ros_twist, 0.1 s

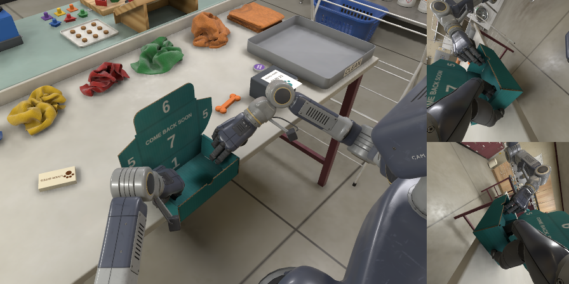R 515 -101 831, 43 18 -88, -9 98 16, 10, tips 17 37 123, 23 63 125, 7 62 124, -10 44 56, -22 42 51. L 511 109 824, 35 7 -93, -3 100 6, 5, tips 14 -36 123, 23 -57 124, 6 -57 123, -10 -44 56, -22 -42 51. Base. Camera 37 407 1555, 51 -51 -69, -71 -71 0

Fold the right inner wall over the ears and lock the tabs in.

right_twist: {linear: {x: 0.000, y: 0.000, z: -0.005}, angular: {x: -0.11, y: -0.01, z: -0.03}}
right_gripper: {position: 0.001}
right_thumb: {thumb_x: 0.000, thumb_y: 0.000, thumb_z: 0.000}
right_index: {index_x: 0.000, index_y: 0.000, index_z: 0.000}
right_middle: {middle_x: 0.000, middle_y: 0.000, middle_z: 0.000}
right_ring: {ring_x: 0.000, ring_y: 0.000, ring_z: 0.000}
right_little: {little_x: 0.000, little_y: 0.000, little_z: 0.000}
left_twist: {linear: {x: 0.000, y: 0.000, z: 0.000}, angular: {x: 0.00, y: 0.00, z: 0.00}}
left_gripper: {position: 0.000}
left_thumb: {thumb_x: 0.000, thumb_y: 0.000, thumb_z: 0.000}
left_index: {index_x: 0.000, index_y: 0.000, index_z: 0.000}
left_middle: {middle_x: 0.000, middle_y: 0.000, middle_z: 0.000}
left_ring: {ring_x: 0.000, ring_y: 0.000, ring_z: 0.000}
left_little: {little_x: 0.000, little_y: 0.000, little_z: 0.000}
cmd_vel: {linear: {x: 0.000, y: 0.000}, angular: {z: 0.00}}
